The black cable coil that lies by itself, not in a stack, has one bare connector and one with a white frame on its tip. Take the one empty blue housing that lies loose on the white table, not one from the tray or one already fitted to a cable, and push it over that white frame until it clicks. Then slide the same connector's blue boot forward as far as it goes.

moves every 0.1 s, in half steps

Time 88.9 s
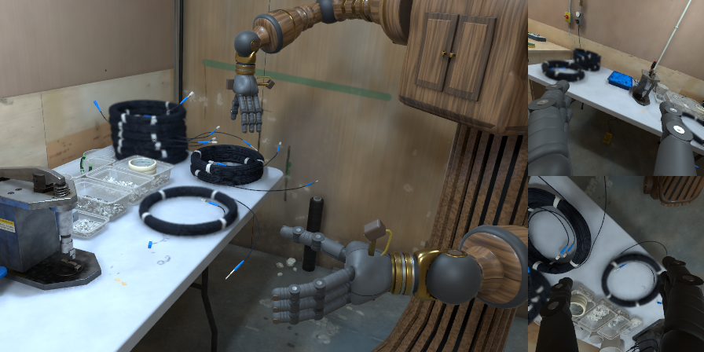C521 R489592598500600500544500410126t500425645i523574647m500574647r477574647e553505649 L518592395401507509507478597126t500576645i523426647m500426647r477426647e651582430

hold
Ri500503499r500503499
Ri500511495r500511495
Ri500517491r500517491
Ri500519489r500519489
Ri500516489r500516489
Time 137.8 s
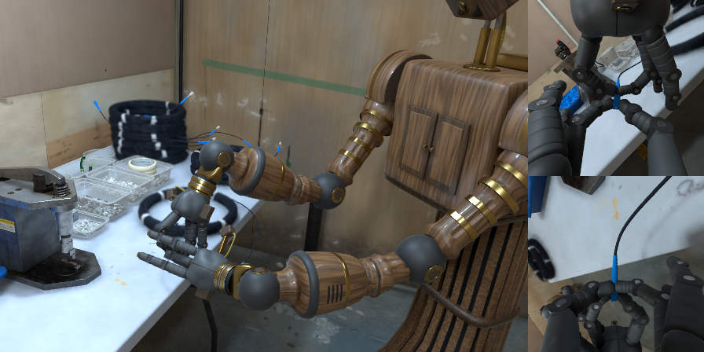C521 R460633465463583457556556561000t500491629i523579645m500505630r477578645e551617529 L464633459423517562556564552002t500511643i523423645m500492645r477423645e589618452

L487500518
R514496486 Lt500476487m500537475
L492496515
hold
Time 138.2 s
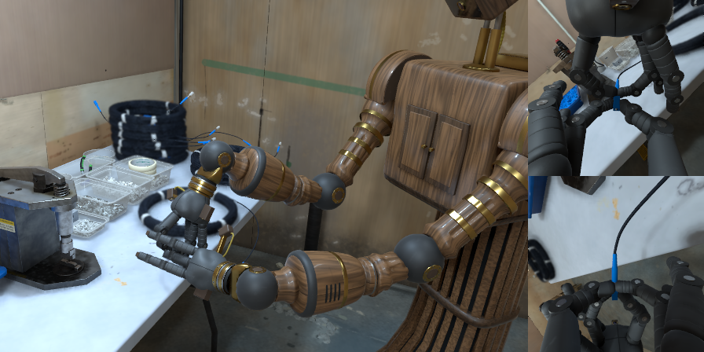C521 R460633465463583457556556560000t500491629i523579645m500505630r477578645e551617529 L463633460423517562557564552001t500511643i523423645m500492645r477423645e589618452

L492498511
R510500489 L495498507
R505500495 L497498506
R500498500 L499496504
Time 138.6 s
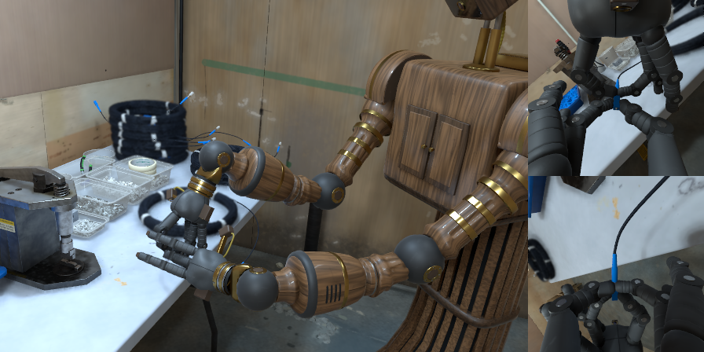C521 R459633465464582457556557560000t500491629i523579645m500505630r477578645e550617529 L464633460423517562557564553002t500511643i523423645m500492645r477423645e589618452

R498500502 L502498500
R495500505 L504498497
R495500507t500513491m500480485 L505498493
Rt500510493i500501499m500483488r500502499 L505498493
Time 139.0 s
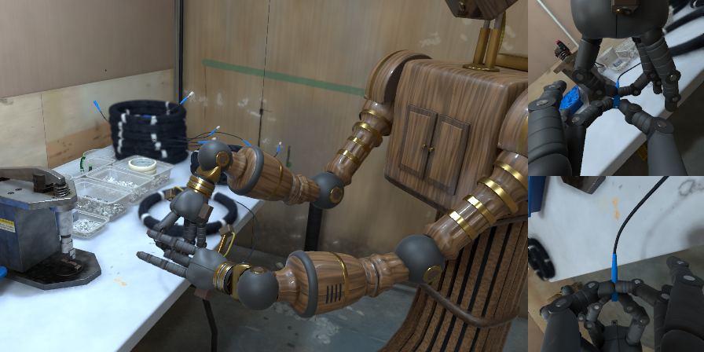C521 R459633465464582456556557560000t500491629i523579645m500505630r477578645e550617530 L464632460424517562557563553002t500512644i523423645m500492646r477423645e589618452

Rt500508495i500504498m500487491r500504498 L505500493500500500500
Rt500506496i500506496m500490494r500507496
Rt500503497i500508496m500494496r500508496
Rt500502498m500496497
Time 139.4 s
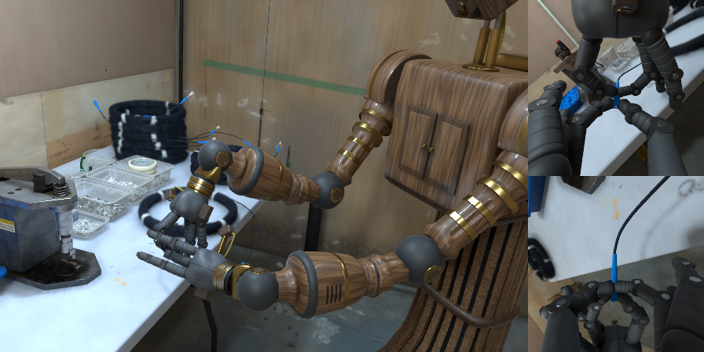C521 R459634465464582456556557560000t500490629i523586641m500505630r477585641e550617530 L464632460424516562557563553002t500511644i523423645m500492646r477423645e589618452

R498500502t500501499i500499501m500499499r500499501 L503500496
R500500498t500499500i500494503m500501500r500494503 L500500500
R502498498t500498500m500502500
Rt500497500m500503500
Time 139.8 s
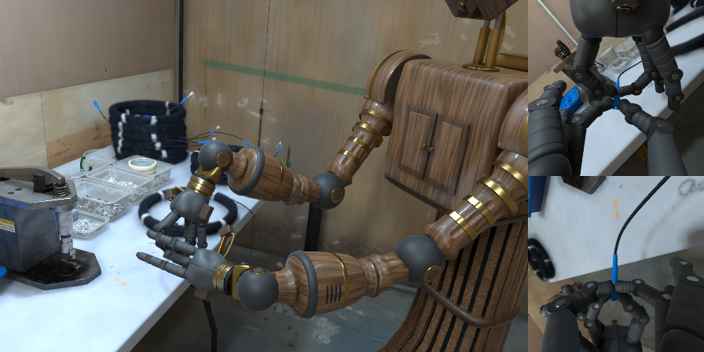C521 R459633465464582456556557561000t500489629i523582643m500507630r477581644e550617529 L464633460423517562557563553002t500511644i523423645m500492646r477423645e589618452

R500500500t500495500m500505500
Rt500492501i500510494m500509501r500510494
R495500505t500492501i500514492m500507501r500514492
R490500511t500498500i500513491r500513492
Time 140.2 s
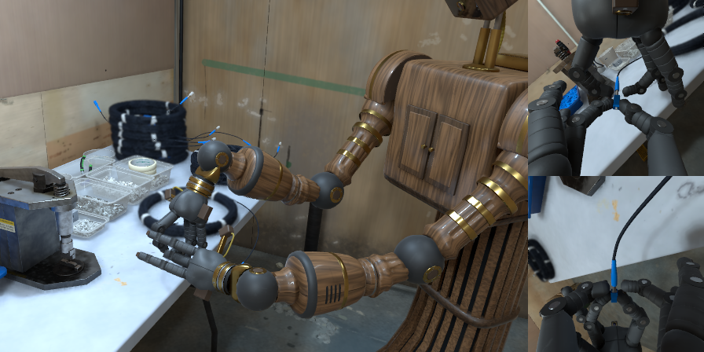C521 R459634466464582456556556560015t500482629i523592638m500515631r477591638e550617530 L464633460424517562557563553002t500511644i523423645m500492646r477423645e589618452

R488500515i500512491m500501500r500512491
R488502511r500509493 L500500498
R493502505i500506495
Ri500503497r500503497
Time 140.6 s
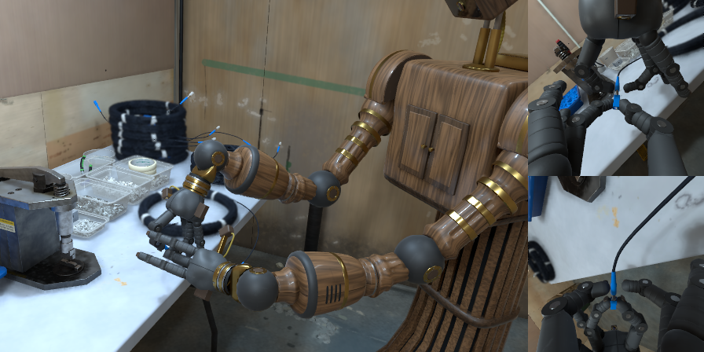C521 R456634468464582456556556561015t500483629i523601630m500515631r477602630e548617532 L464633460423517562557563553002t500511644i523423645m500492646r477423645e589618452

hold
Rr500501499
Rr500502498 Lt500477487m500538473
hold
Rr500504496
Rr500504496 L499498504
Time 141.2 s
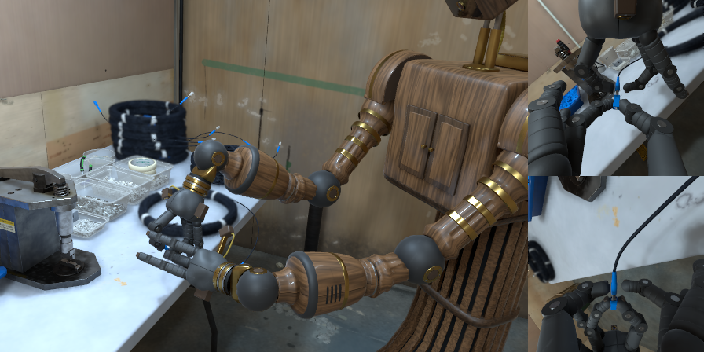C521 R457634467464582456556557561015t500483629i523602629m500515631r477599632e548617532 L464633460423517562557563553002t500511644i523423645m500492646r477423645e589618452

R500498502
hold
hold
hold
Rt500505500m500495500r500503497
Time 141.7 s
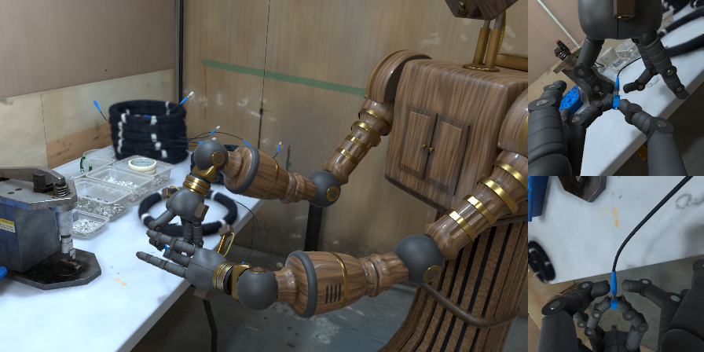C521 R456634468464582456556557561014t500483629i523602629m500515631r477599632e548617532 L463633460424517562557563553002t500511644i523423645m500492646r477423645e589618452

hold
Rm500495500
Rt500499500m500495500
Rm500495500
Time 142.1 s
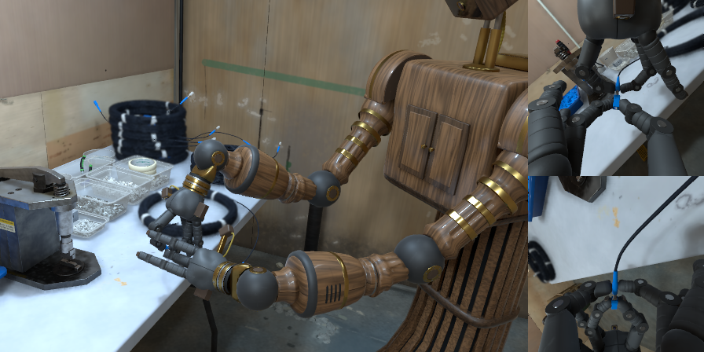C521 R456634468464582456556557561006t500486629i523602629m500509631r477599633e548616532 L464633460424517562557563553002t500511644i523423645m500492646r477423645e589618452

Rm500495500
Rt500502499i500500501m500498498
Rt500506497i500498502m500494495r500501499
Rt500509496i500494505m500491493r500498502
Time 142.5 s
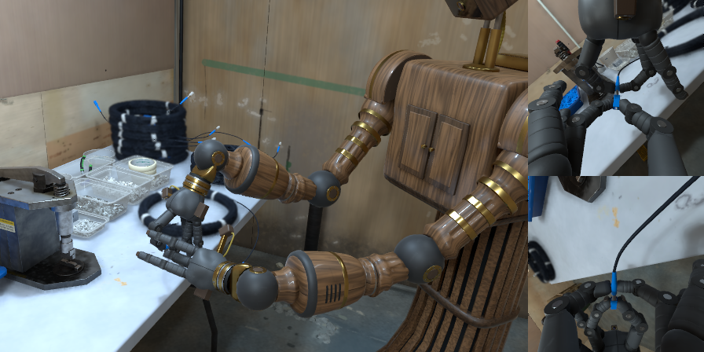C521 R456634468464582456556557561003t500486629i523602629m500507630r477598633e548617532 L463632460424517562557563553002t500511644i523423645m500492646r477423645e589618452

Ri500494505m500490494r500495504
Ri500494505r500495504
Rt500507497i500494505r500495504
Ri500493505m500490495r500496503
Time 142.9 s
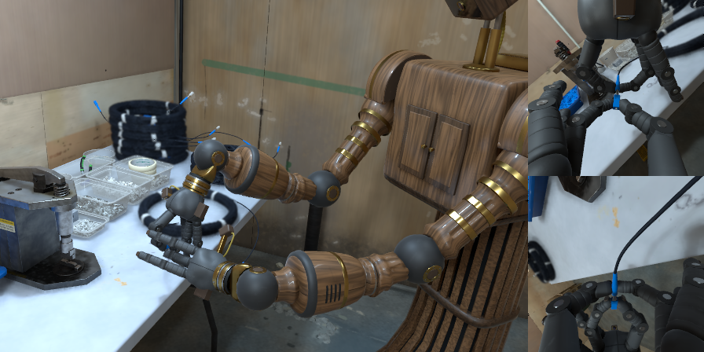C521 R456634468464582456556557561001t500488628i523594636m500506630r477592638e548617532 L463633460424517562557563553002t500511644i523423645m500492646r477423645e589618452

Ri500493504m500489494r500497502
Rt500505497i500493504m500491495
Rt500502499i500493504m500496498r500498501
R506498499i500493504
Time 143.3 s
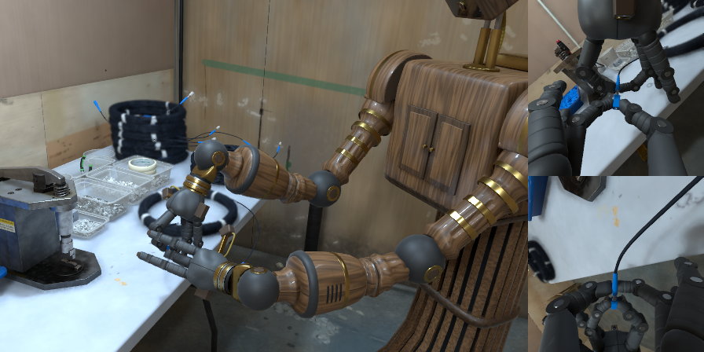C521 R457634467464582456556557561002t500488628i523585641m500507630r477589640e548617532 L464632460423516562556563553002t500511644i523423645m500492646r477423645e589618452

R507500493i500493504r500498501 L500500500
R508500489r500497501 L496500501
R510498489 L496500503
R509498491r500497502
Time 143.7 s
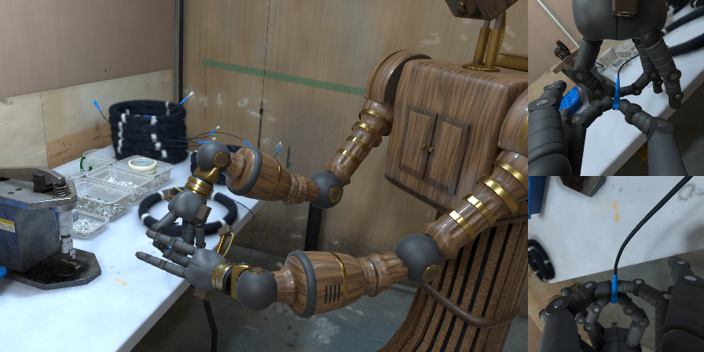C521 R458634465464582456556556561002t500487629i523580644m500507630r477585641e549617530 L463633460424517562557563553002t500511644i523423645m500492646r477423645e589618452

R507498495t500504498m500494497r500495503 L500498502
Rt500505497i500499500m500493496
R504498497t500506497m500491495r500497501
Ri500499500m500490495
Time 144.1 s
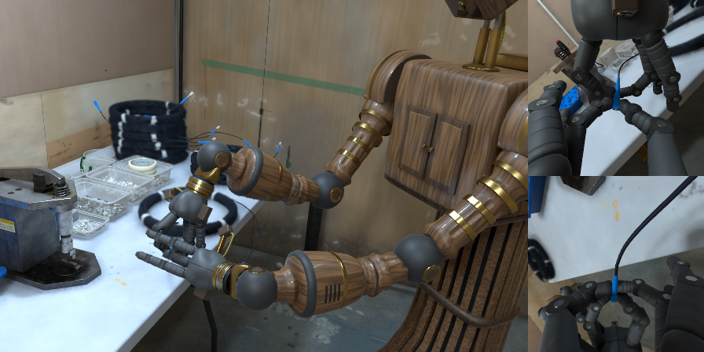C521 R459634465464582456556557561001t500488628i523578645m500507630r477581644e550617530 L463633460424517562557563553002t500511644i523423645m500492646r477423645e589618452

Rt500507496m500489494r500498500
R502500498r500497501
Rt500503498m500494497r500499501
Rt500499500m500500501r500502500
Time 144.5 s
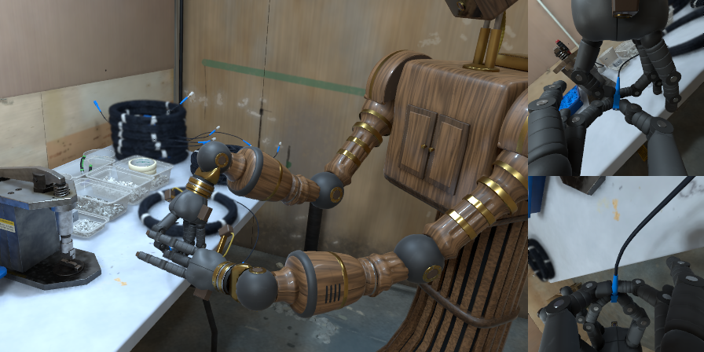C521 R459634465464582456556557561001t500488628i523578645m500506630r477579645e550617530 L463633460424517562557563553002t500511644i523423645m500492646r477423645e589618452

Rt500498500m500502500
Rt500497500m500503500
Rt500496500m500504499
Rt500495500i500507497m500506499r500506496
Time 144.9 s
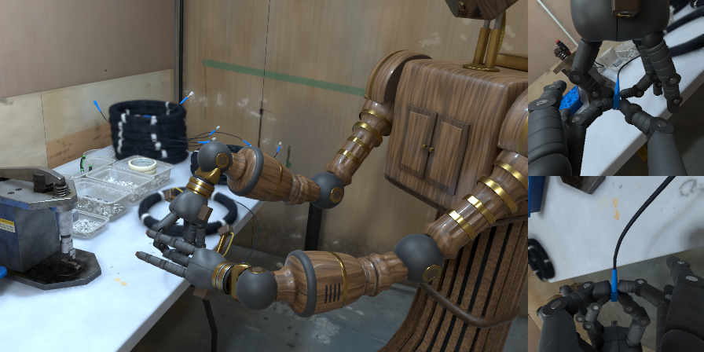C521 R459634465464582456556557561009t500484629i523578645m500510630r477581644e550617530 L463633460424517562557563553002t500511644i523423645m500492646r477423645e589618452

Ri500516491m500505500r500511493
Rt500496500i500516490r500513492
Rt500499500i500513491r500513491
Rt500501500i500510493r500511492
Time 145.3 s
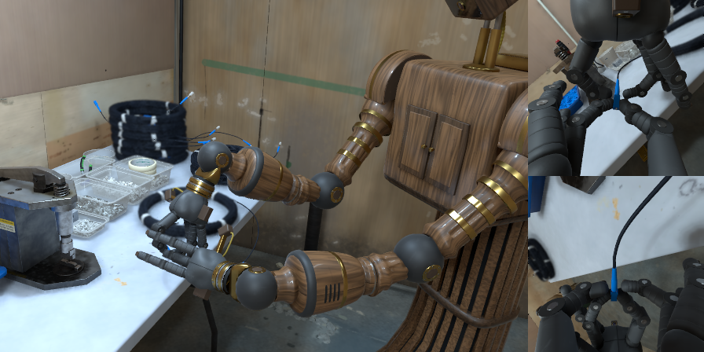C521 R459634465464582456556557561016t500481628i523596634m500514630r477596635e550617530 L463633460424517562557563553002t500511644i523423645m500492646r477423645e589618452

Rt500503500i500507495r500508494
Ri500505496
Rr500502498
hold
R502496502502502502500t500500501
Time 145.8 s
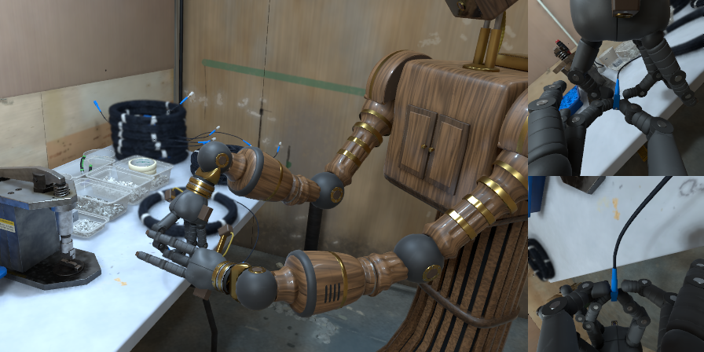C521 R459634465464582457556557561013t500483628i523602630m500514630r477601631e550617530 L463633460424517562557563553002t500511644i523423645m500492646r477423645e589618452

R501494506507508507500t500500501r500503497
R503492508511510510500
R503490506511510512500
R501490506507508509500
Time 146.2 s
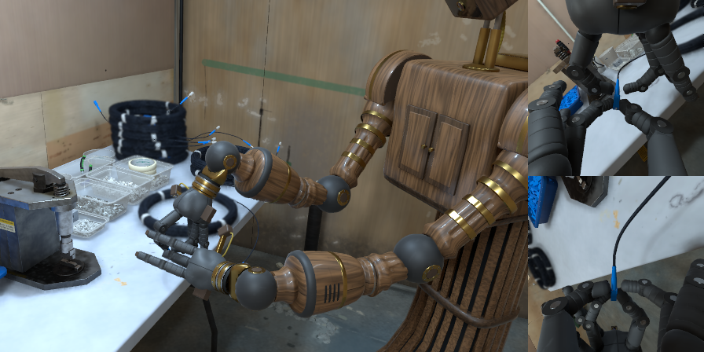C521 R459632467455582465556556560014t500483629i523602630m500514630r477601631e554617526 L463633460424517562557563553002t500511644i523423645m500492646r477423645e588618452

hold
hold
R500500498
hold
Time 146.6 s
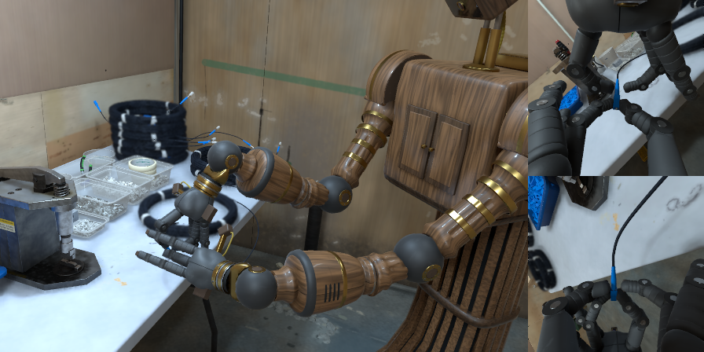C521 R459632467454582466556557560014t500483629i523602630m500514630r477601631e555618526 L463633460424517562557563553002t500511644i523423645m500492646r477423645e588618452

R498500498 Lt500477488m500538472
R496502497
R496502499
hold
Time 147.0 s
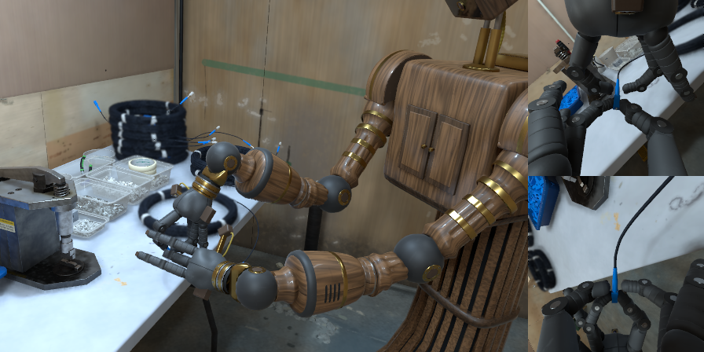C521 R458633467454582466556557560014t500483629i523602630m500514630r477601631e554617526 L463633460423517562557563553002t500511644i523423645m500492646r477423645e589618452

R500500502 L500500502
hold
L502498502
hold
hold
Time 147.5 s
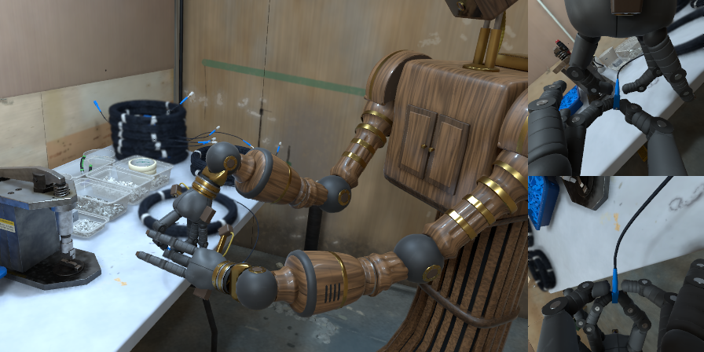C521 R458633467454582466556557560014t500483629i523602630m500514630r477601631e554617526 L463633460423517562557563553002t500512644i523423645m500492646r477423645e589618452

hold
Rt500505500m500495500r500502498
hold
Rt500505500m500495500
Rt500504500m500495500
Rt500499500m500495500
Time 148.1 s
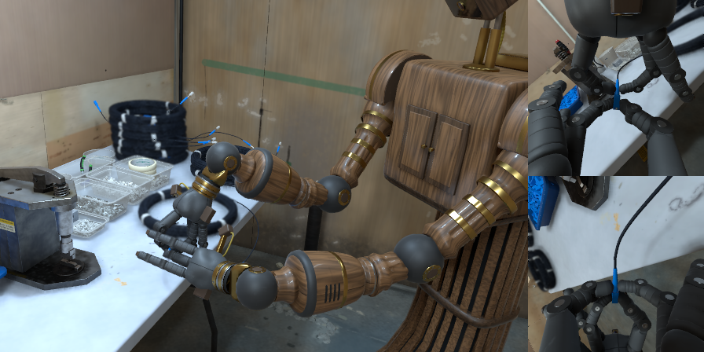C521 R458633467454582466556557560004t500488630i523602630m500509631r477600631e554617526 L463633460424517562557563553002t500512644i523423645m500492646r477423645e589618453

Rt500500499m500498499
Rt500503497i500499501m500494496r500500499
Rt500507495i500495504m500491493r500497502
Rt500507495i500492506m500490493r500494504
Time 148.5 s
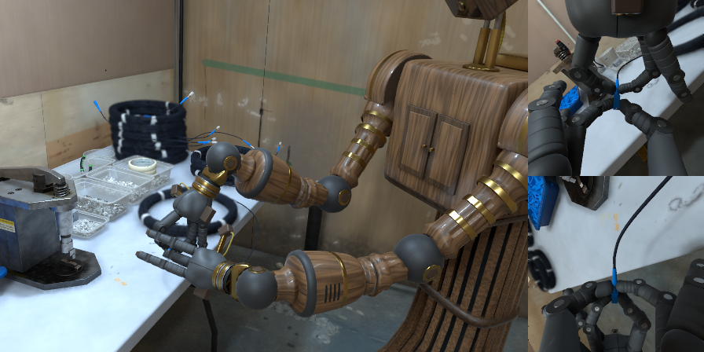C521 R458633467454582466556557560002t500488628i523600632m500507630r477597634e554617526 L463633460423517562557563553002t500512644i523423645m500492646r477423645e589618453

Rt500508496i500493505m500489494r500495504
Ri500493505r500497502
Ri500493504r500499501
Ri500493504r500499501 L502498500
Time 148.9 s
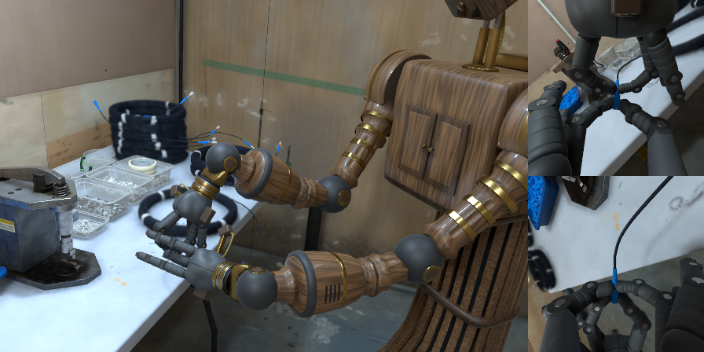C521 R458633466454582466556557560000t500489628i523591638m500507630r477590639e554617526 L463633460423517562557563553002t500512644i523423645m500492646r477423645e589618452

R502498500i500493504r500498501
R498500500i500493504r500498501
Ri500493504
Ri500493503
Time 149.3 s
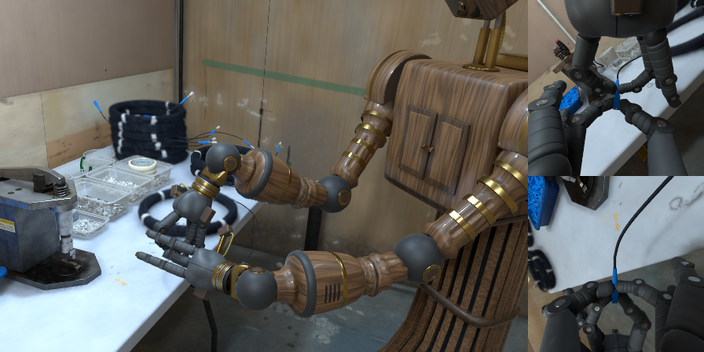C521 R458633467454582466556557560000t500489629i523582643m500507630r477585643e554617526 L463633460424517562557563553002t500512644i523423645m500492646r477423645e589618452

hold
Lt500484493m500527484
Lt500496498m500507497
Lt500501500m500499500
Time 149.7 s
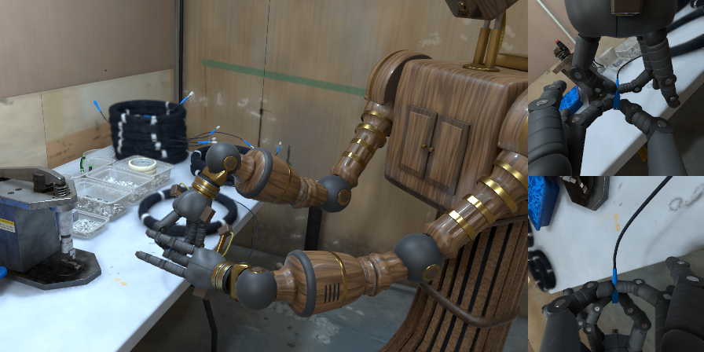C521 R458633467454582466556557560000t500489629i523577645m500507630r477584643e554617526 L463633460424517562557563553003t500512644i523423645m500491646r477423645e588618452

Lt500502500m500498500
Lt500503500m500497500
Lt500505500i500497499m500494500r500497499
Lt500516500i500486493m500484500r500486493
